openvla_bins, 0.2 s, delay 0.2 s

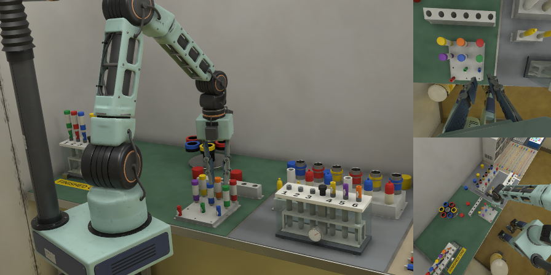R 35 113 1638, 8 95 31, 97 0 -25, 30. Base. Camera 1640, -7 -94 -32

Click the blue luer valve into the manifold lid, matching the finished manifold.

128 141 132 128 128 128 55 128 128 128
